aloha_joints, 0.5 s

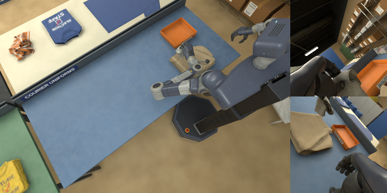R joints 106 55 -71 118 86 -90 -33, 333 -346 973, 0 0 -100, 79 61 0, 44, tips 15 17 124, 21 76 125, 4 76 125, -13 77 122, -28 79 109. L joints 54 60 -121 129 -35 -72 89, 455 65 1000, 70 -15 -70, -68 17 -71, 5, tips 18 -40 123, 21 -62 126, 4 -60 125, -12 -55 122, -27 -56 109. Torso joints 581. Base. Camera -69 674 2016, 30 -15 -94, -47 -88 -1
[0.934, 1.047, -2.115, 2.258, -0.612, -1.253, 1.546, 0.06, 0.018, -0.040, 0.123, 0.021, -0.062, 0.126, 0.004, -0.060, 0.125, -0.012, -0.055, 0.122, -0.027, -0.056, 0.109, 1.851, 0.954, -1.241, 2.057, 1.495, -1.570, -0.573, 0.46, 0.015, 0.017, 0.124, 0.021, 0.076, 0.125, 0.004, 0.076, 0.125, -0.013, 0.077, 0.122, -0.028, 0.079, 0.109, 0.581, 0.000, 0.000, 0.000]

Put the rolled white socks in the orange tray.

[0.931, 1.046, -2.114, 2.257, -0.612, -1.254, 1.544, 0.00, 0.017, -0.057, 0.116, 0.020, -0.047, 0.121, 0.005, -0.054, 0.122, -0.012, -0.055, 0.122, -0.027, -0.056, 0.109, 1.852, 0.954, -1.241, 2.055, 1.496, -1.570, -0.576, 0.46, 0.015, 0.017, 0.124, 0.021, 0.076, 0.125, 0.004, 0.076, 0.125, -0.012, 0.077, 0.122, -0.028, 0.078, 0.109, 0.581, 0.000, 0.000, 0.000]
